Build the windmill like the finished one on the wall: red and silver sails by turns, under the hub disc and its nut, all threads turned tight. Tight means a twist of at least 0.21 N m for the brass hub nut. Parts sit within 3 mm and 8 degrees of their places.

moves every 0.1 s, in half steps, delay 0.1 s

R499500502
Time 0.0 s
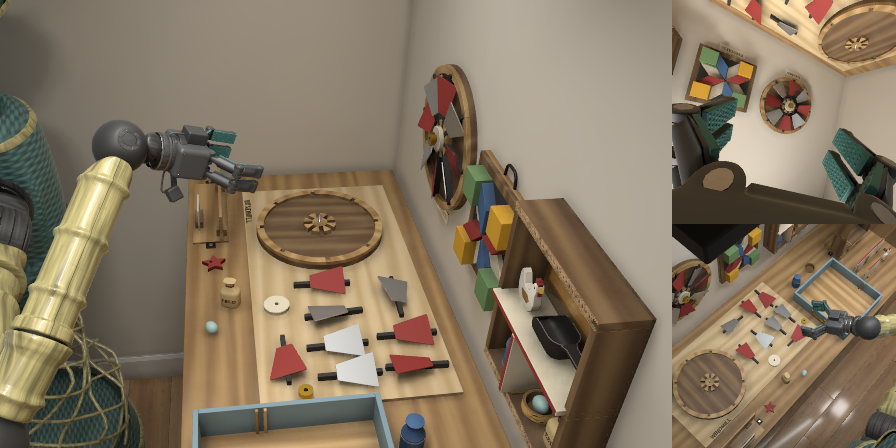C535 R464660528581535547452494587112e385705405

R502502501
R509508499499502502500
R521520494501504504500
R535534491503506505500
R551550488506508502500
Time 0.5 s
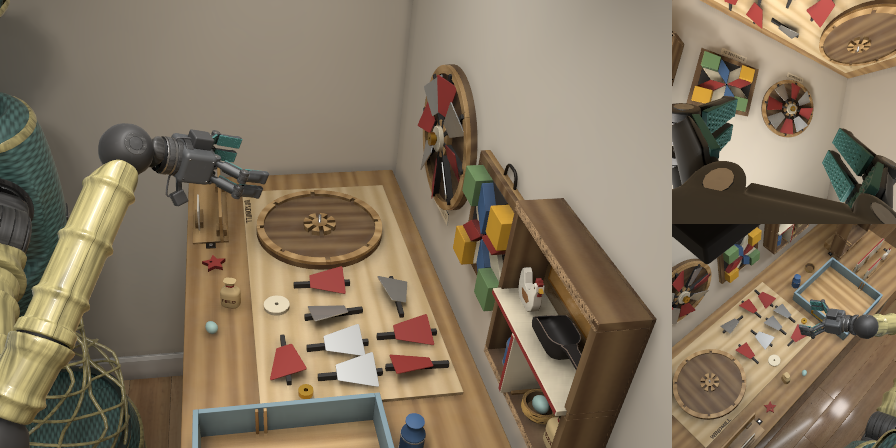C535 R468665526581537545455492589112e385706405

R563560483510510495500
R574570481513512486500
R582576477514512477500
R582576477512508470500
R577572479508502465500
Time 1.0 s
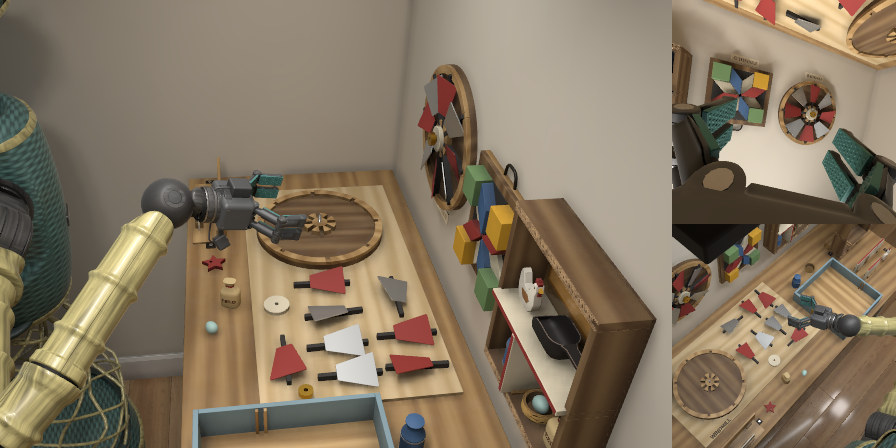C535 R489684521589519540461488591112e379718403

R570568481503494461500
R567566483497488459500
R567566483492480461500
R569568483483470463500
R566568484473462468500
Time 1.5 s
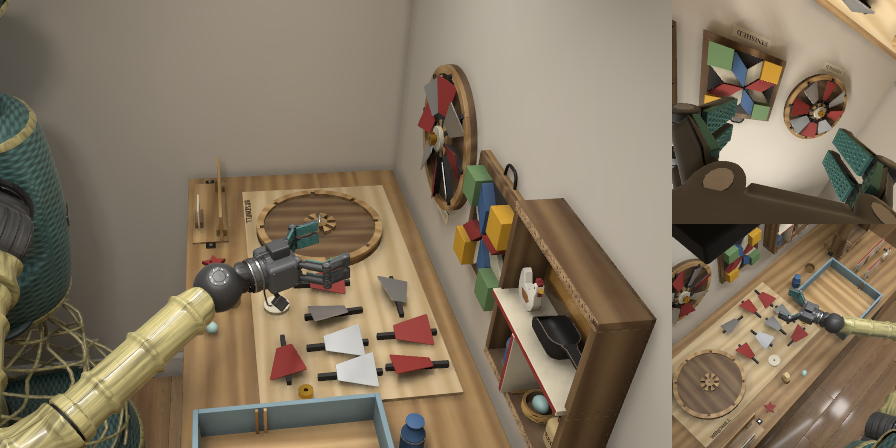C535 R509702515584490554447510584112e374728403

R564566486464458475500
R560558486460456482500e545432505
R552548490458460492500e554426510
R544544494456466500500
R542540495451468507500
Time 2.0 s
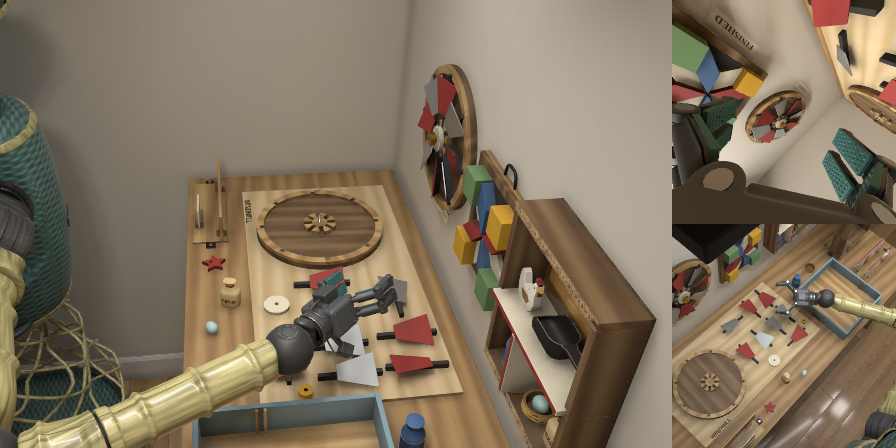C535 R524718511556507583424543548112e387712406

R544540494442468514500
R545540492437472519500e584400545
R542540493435476523500e588386559
R538538494435484524500e584384569
R534540493434490526500e579392577
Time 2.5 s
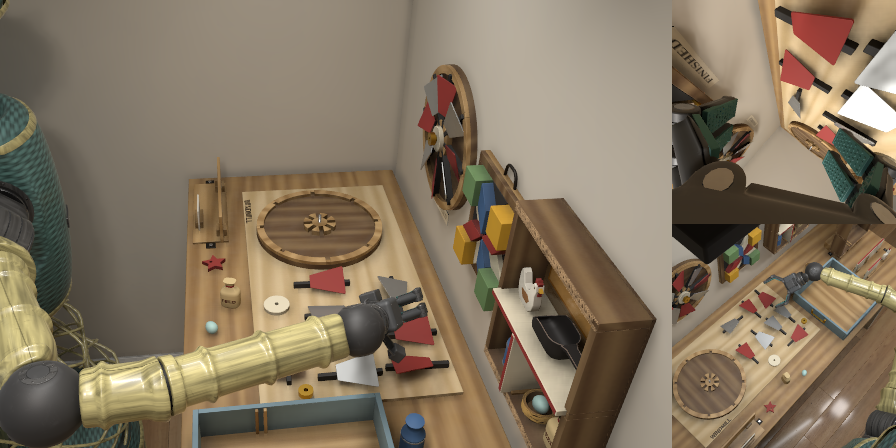C535 R537731507528561574409541501112e409684420

R531540496435494524500
R529542495435500524500
R528540493437504523500
R526536492440506522500
R524532491447508518500e567452609
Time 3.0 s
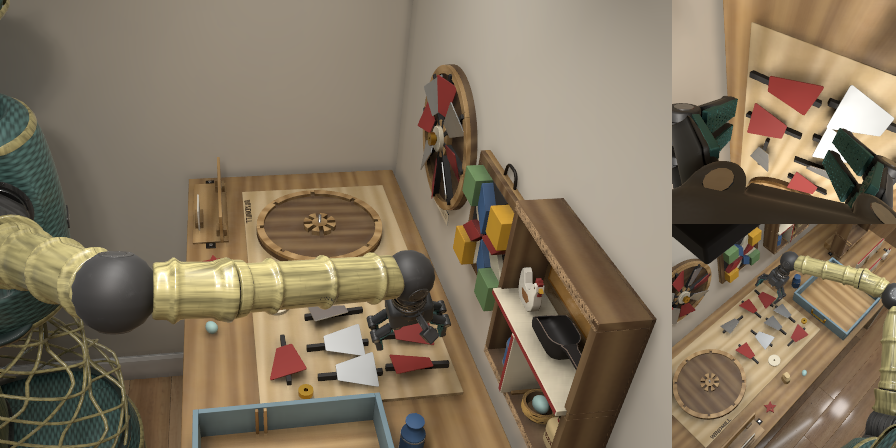C535 R545742504508596527402512485112e431657449

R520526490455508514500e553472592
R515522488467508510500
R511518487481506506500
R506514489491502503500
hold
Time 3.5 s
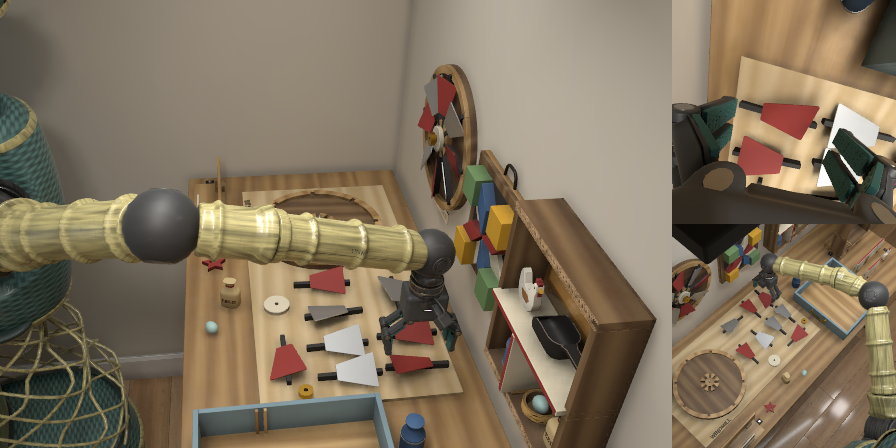C535 R549747502499600501401499489112e440652465

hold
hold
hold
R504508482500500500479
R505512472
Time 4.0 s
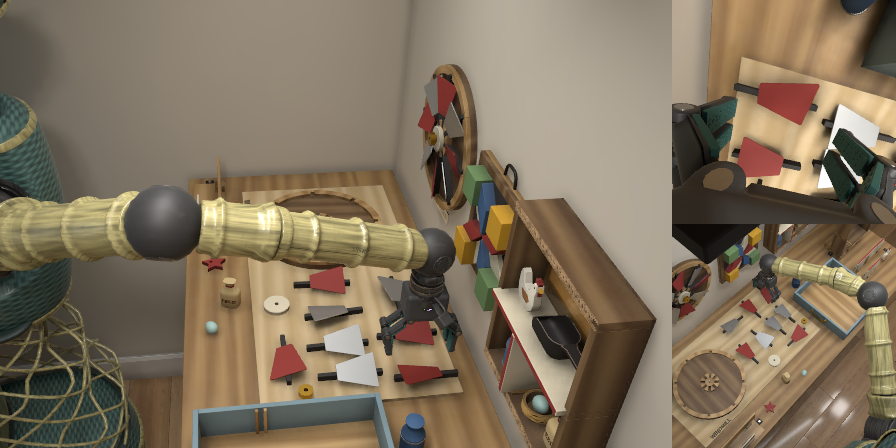C535 R549747501500600500401500489110e441652465

R503514480
R499518496501500498500
R499524502
R499526502
R499524502
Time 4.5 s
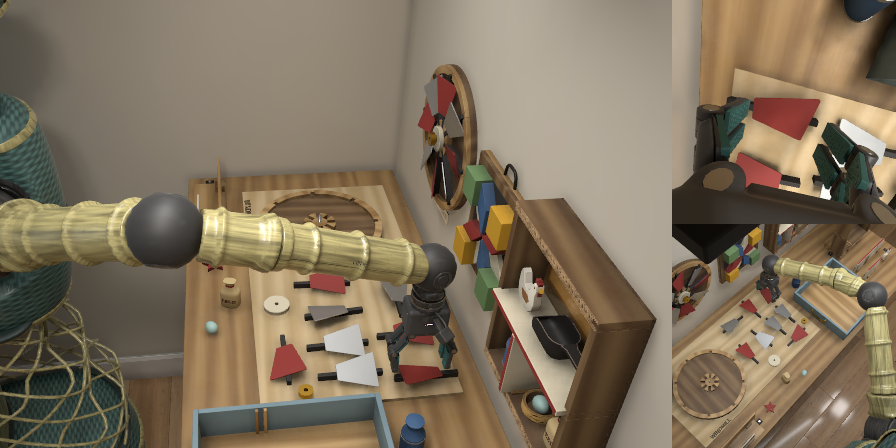C535 R550753498500600500401500489091e441655465

R499522502e504514495
R499514502
R499506502
R497502501
hold
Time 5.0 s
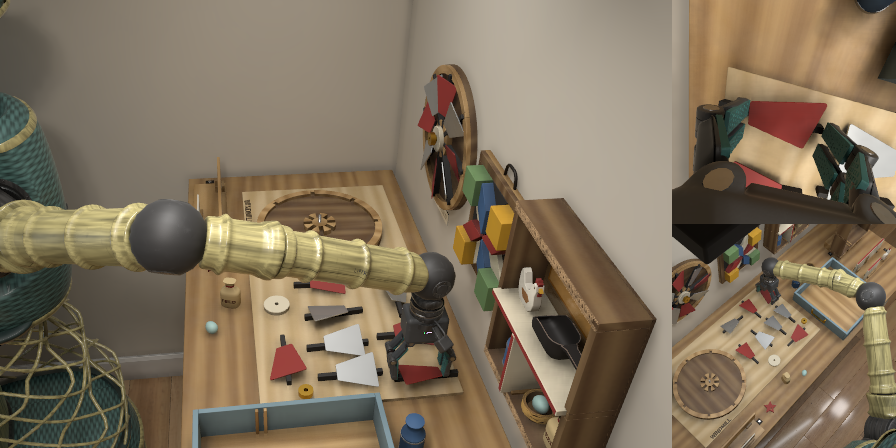C535 R550757498500600500401500489091e442657464

hold
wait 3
R499496502
hold
hold
hold
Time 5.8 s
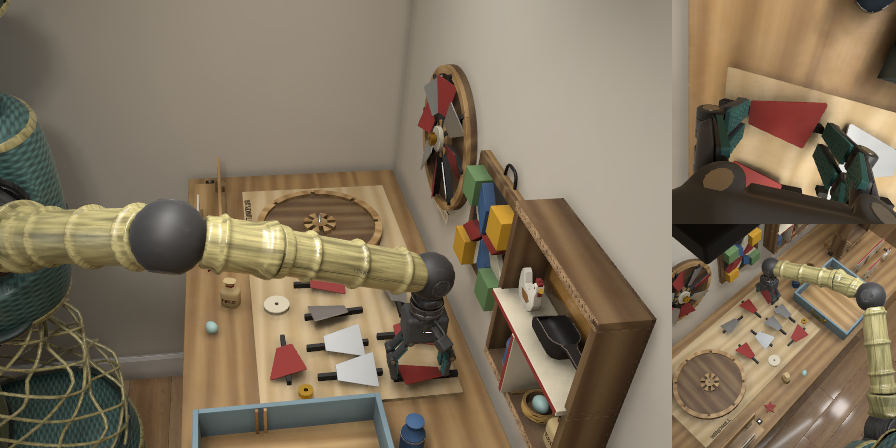C535 R550757498500600500401500489091e442657464

R499484502
R499470502
R497466501
R497472501
R499486502
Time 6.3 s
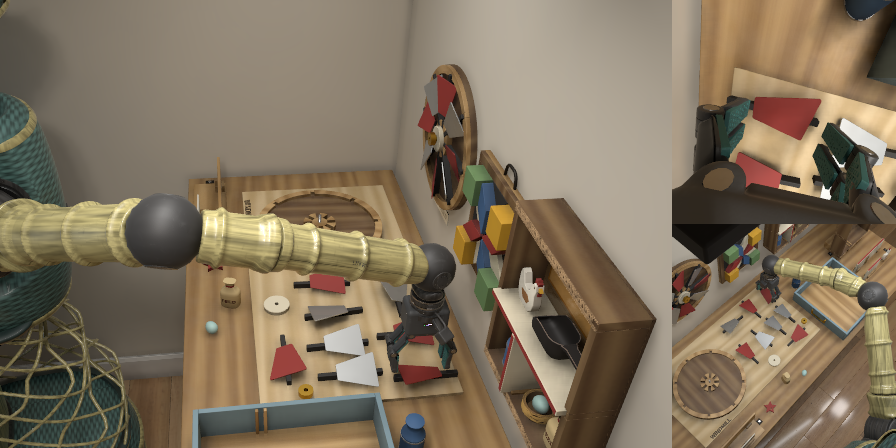C535 R549751498501600500401501489091e441654464

hold
hold
hold
R506502487500498500500
R512506477500496500500
R508514484
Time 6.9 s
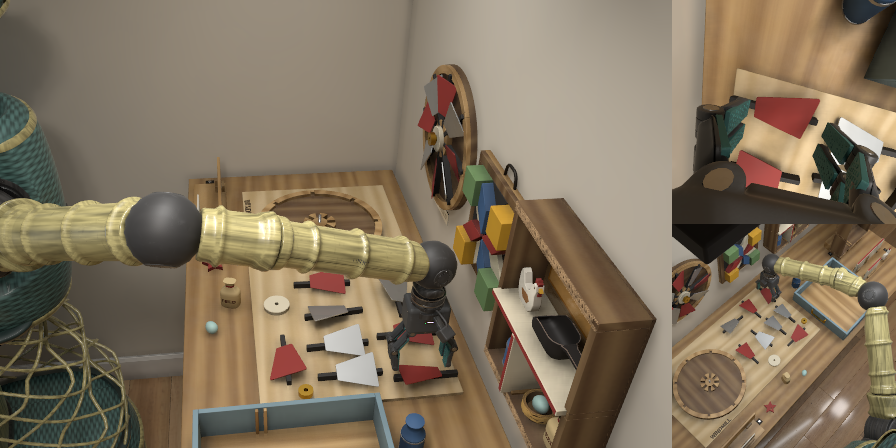C535 R551751497500600500401500488091e441655464

R501516496500498500500
R499518502e504514495
R497520501
R498518499
R500510500
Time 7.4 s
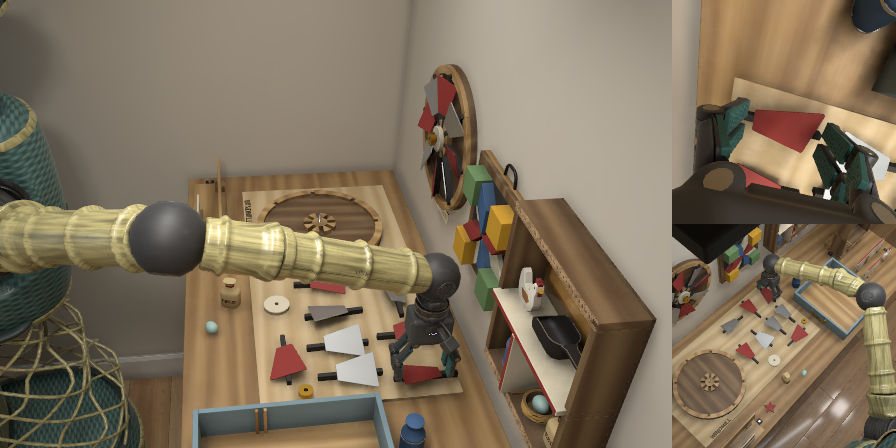C535 R551756495500600501401500486091e442658464

R499502502
hold
hold
hold
R499498502500500500483
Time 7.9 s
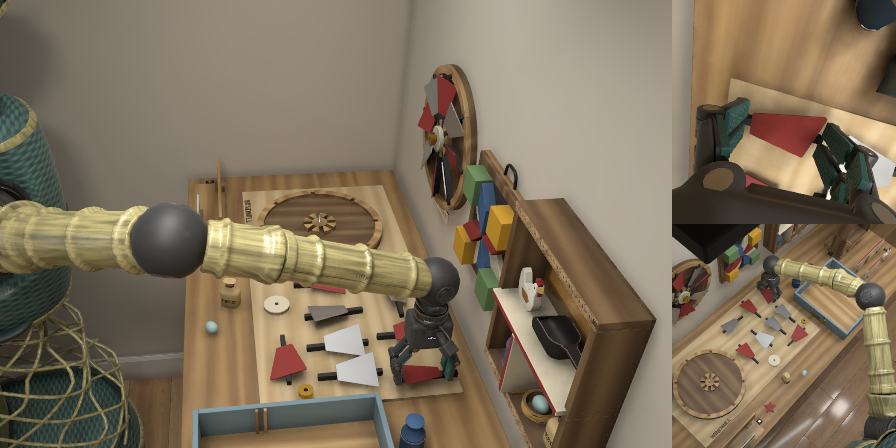C535 R551757495500600501401500486091e442658464

hold
hold
hold
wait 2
R498486499
R497472501
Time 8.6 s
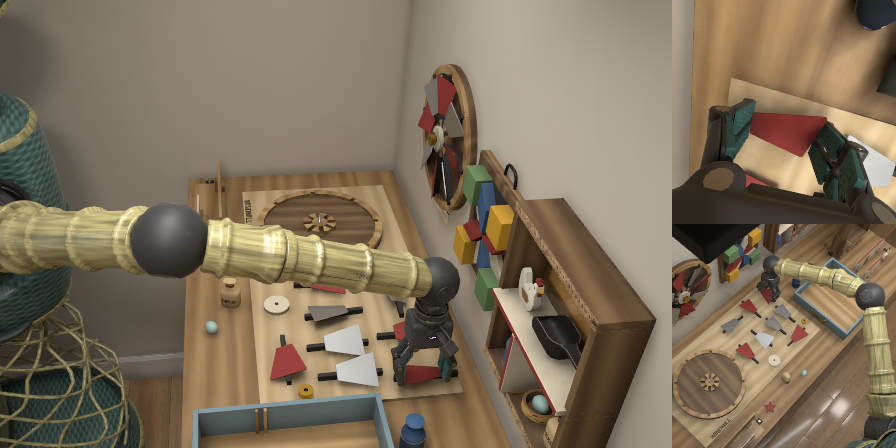C535 R551757495500600501401500486080e442658464

R494454511499500491500
R489444521498500482500
R476444540496500473500e452448473
R463454559496500467500e446442473
R452466579499500466500e449436487
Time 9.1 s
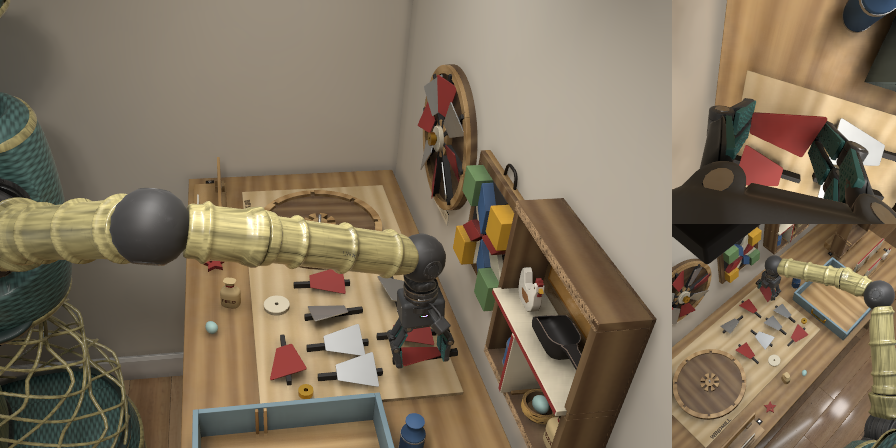C535 R548745502516599498402516486080e432645459

R443476595501500471500e458434507
R438486603504500482500e473444523
R435492605504498493500e487456532
R435498605506498500500e496464537
R435500605508498503500e501470540
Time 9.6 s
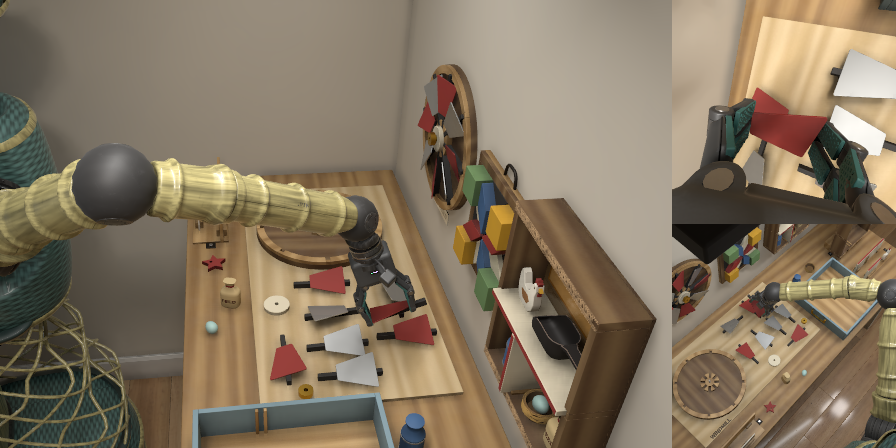C535 R532740528535594500407535486080e425630466

R434500607507498504500e504472544
R434500607505498504500e505472548
R436500607506498502500e506474551
R436500607508498503500e505474553
R435500605507498504500e506476557
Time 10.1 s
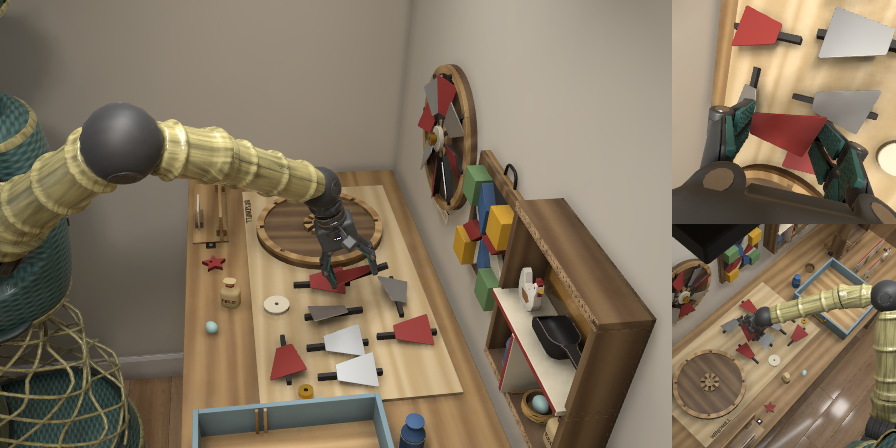C535 R514740558533594506407534487080e426622480

R435500605507498504500e507478561
R434500607507498504500e508478564
R434500607507498504500e507480568
R434502607506498506500e509486568
R435504605504498508500e513494568
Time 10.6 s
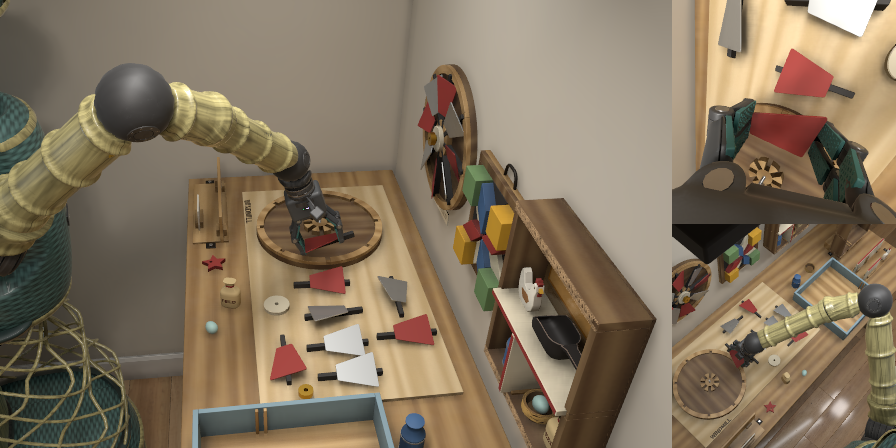C535 R496741587530595512406531488080e428615500

R436508603499500516500e526508568
R439514600493500527500e539526566
R450518586489498532500e547540562
R459522566487498532500e548544558
R470524545489500526500e539540547
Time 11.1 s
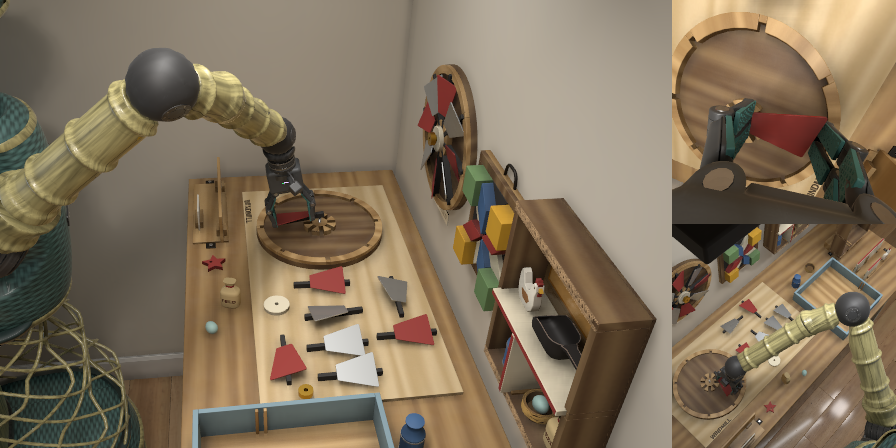C535 R480744613510599506402511486080e438621518

R480524527492500518500e530534536
R492520512495500509500
R499512504
R500506500
hold
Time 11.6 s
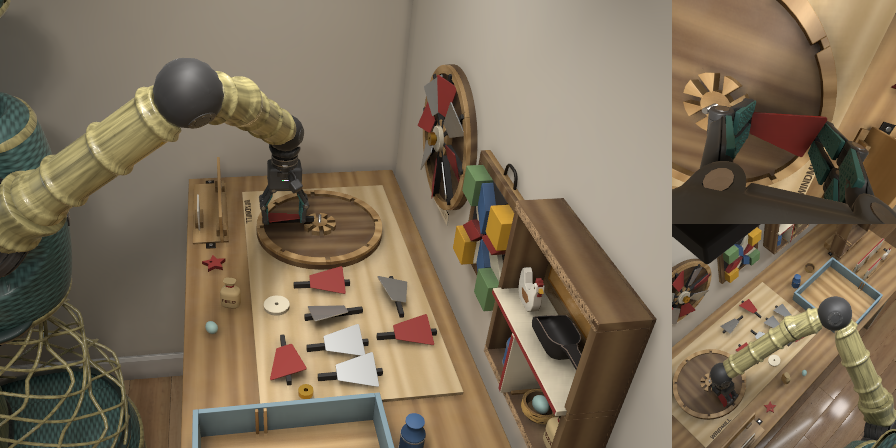C535 R476749618499600500401499486080e442626524

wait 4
R500500500
hold
R500500500
hold
hold
R498498499
R494496498499498502500
R491494497497498501500
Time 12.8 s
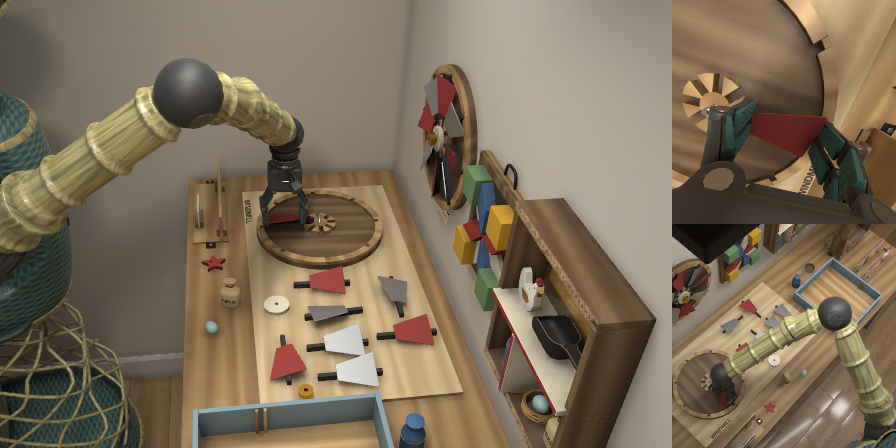C535 R476749618498600501401499486080e442626523

R492496497
R496500499
R498506499
R500510500
R499508502
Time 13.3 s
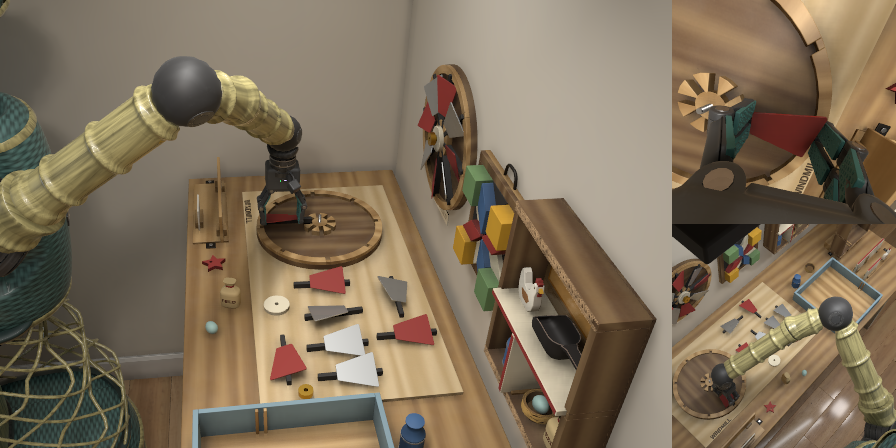C535 R475750617498600499401498485080e441625524

R499506502
R500508500
R502510501501500498500
R500510500e502504501
R498510499501500498500e503504499
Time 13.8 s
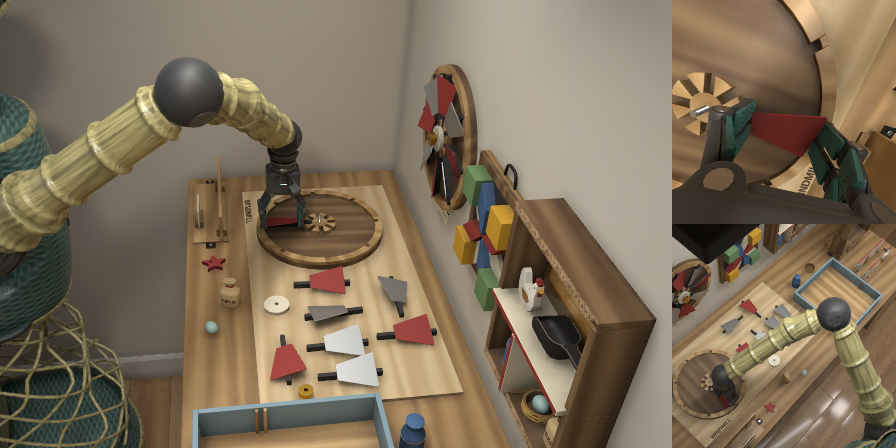C535 R475752618499600500401499485080e442626525

R498508499501500498500e502502501
hold
hold
R500500500500500500511
hold
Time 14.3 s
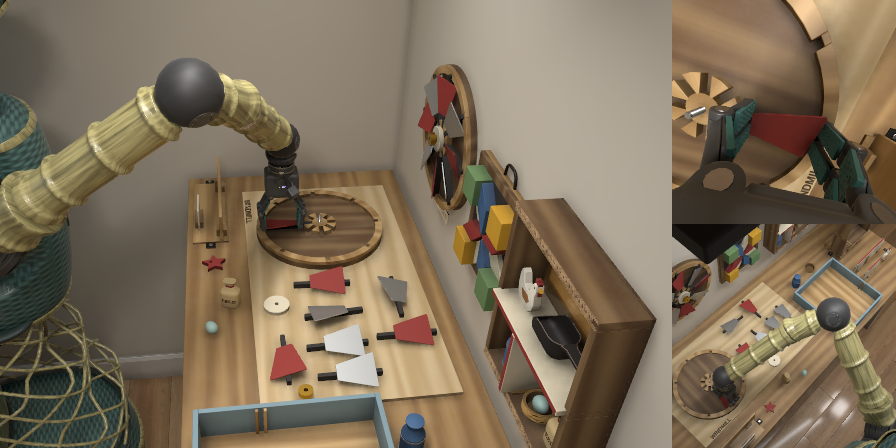C535 R475753618500600500401500485080e442626525

hold
hold
hold
R500492500
R501482498
R505470491504500495500
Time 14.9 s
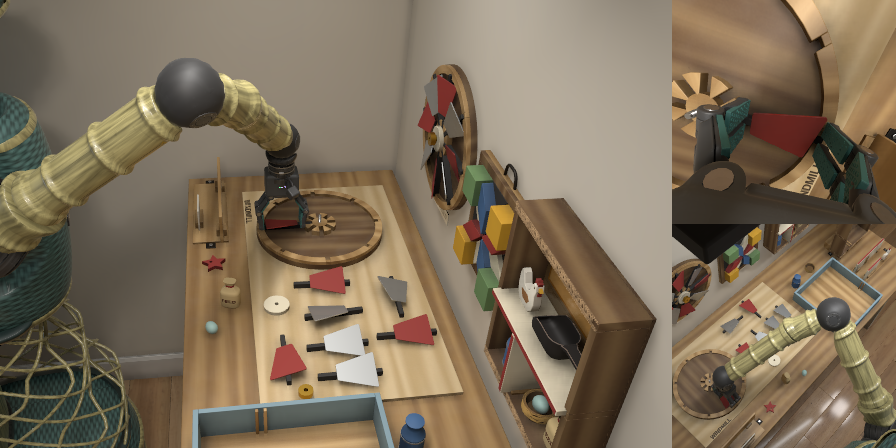C535 R475752617500600500401500485091e441625524

R510464482509500486500e474472464
R517462461511498479500e464462445
R524468441513498473500e454456436
R533474420514498471500e450456428
R540482406509498473500e451464426
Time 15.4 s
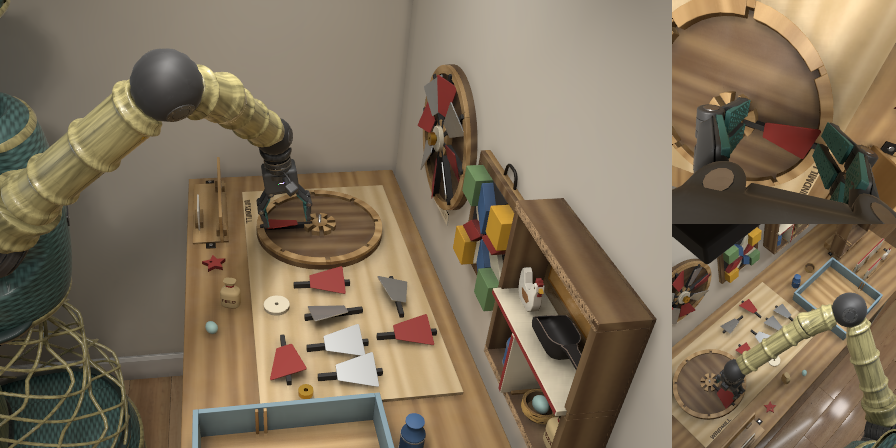C535 R480744607518598510403519485091e431615509

R543488396502498482500e462482424
R545494393498498489500e476500422
R545498393494498494500e482508422
R543500392491498497500e485516425
R545502393490498499500e487522426
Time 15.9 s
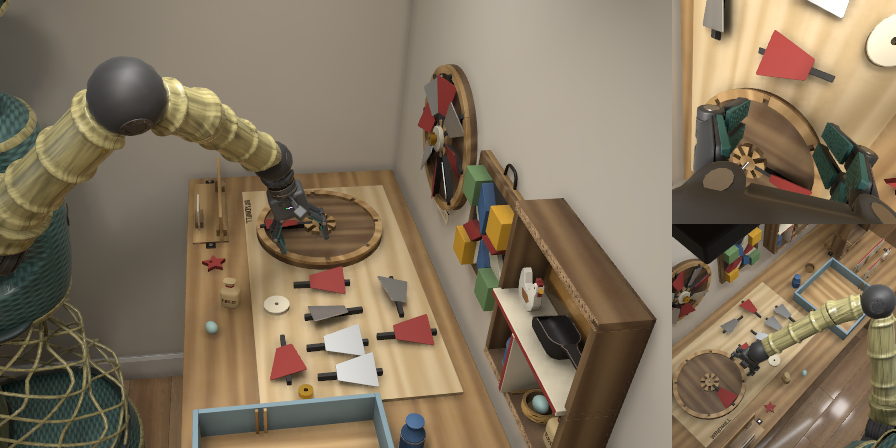C535 R492741578530595511407532482091e424615487

R545504393491498503500e491528427
R542508394489498513500e501540429
R538512399488498523500e511552436
R533520414490498528500e522556453
R527526433492498531500e530552472
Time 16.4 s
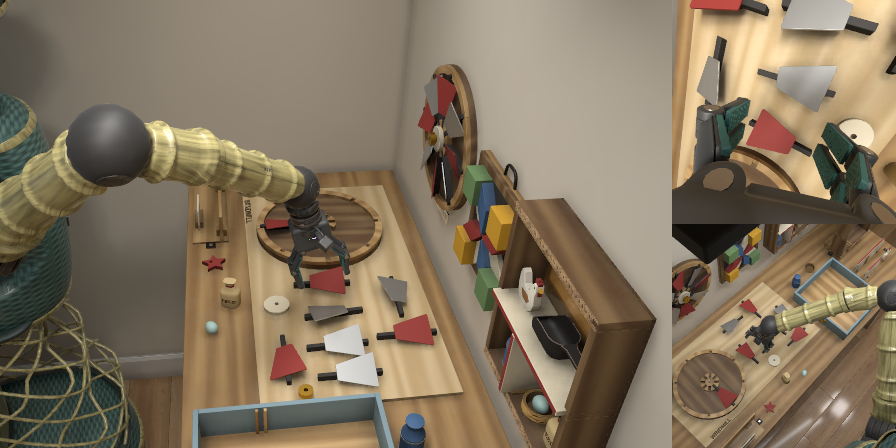C535 R503744548519598504404519478091e424628467

R517530457495500528500e532542492
R510532476496500520500e527532501
R504524489497500509500
R501516498
R497508501
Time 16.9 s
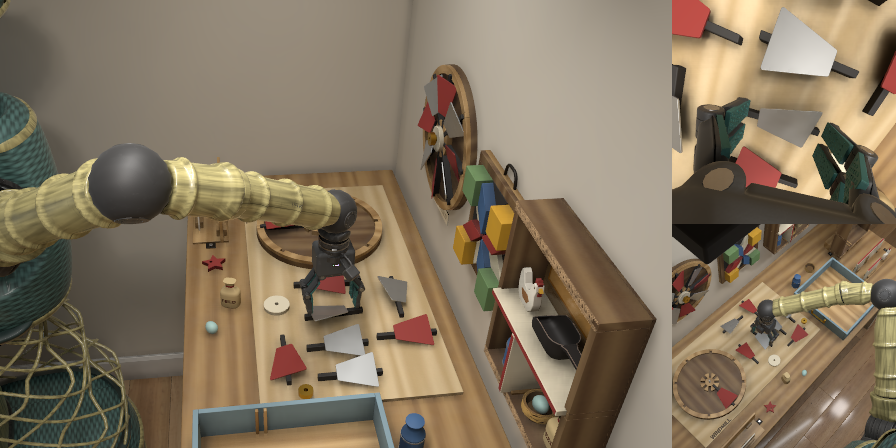C535 R506751539500600500403500477091e430636466

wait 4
R499498502
hold
hold
hold
R496508501
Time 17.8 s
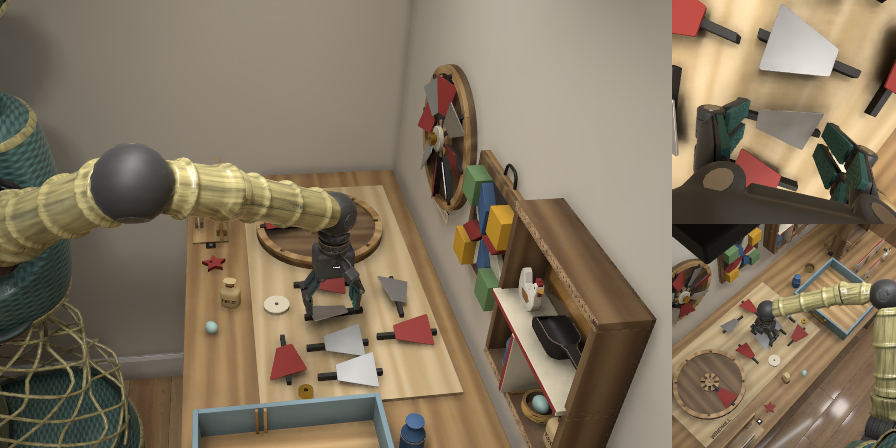C535 R506752539500600500403500477091e431635467

R493516502
R496520501
R498518499
R500512500
R499506502
